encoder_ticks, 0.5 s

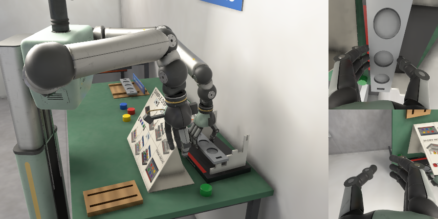R joints 137 62 -125 111 -82 18 27, 499 -369 1131, 13 4 -99, -31 95 0, 29, tips 0 -24 145, 23 23 147, 0 22 147, -23 22 147. L joints 97 1 -120 65 -66 18 0, 609 18 919, 0 0 -100, 91 41 0, 62, tips 0 41 145, 23 -38 147, 0 -38 146, -23 -38 147. Torso joints 786. Base. Camera 466 -1142 1617, -2 90 -43, 100 3 1
3607,2753,622,3311,1110,2253,2356,29,0,-24,145,23,23,147,0,22,147,-23,22,147,3151,2061,688,2786,1301,2254,2046,62,0,41,145,23,-38,147,0,-38,146,-23,-38,147,786,0,0,2048

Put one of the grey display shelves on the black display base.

3607,2754,622,3312,1109,2253,2356,29,0,-25,145,23,23,147,0,22,147,-23,23,147,3138,2057,683,2776,1309,2248,2044,47,0,16,140,23,-24,145,0,-24,144,-23,-25,145,786,0,0,2048
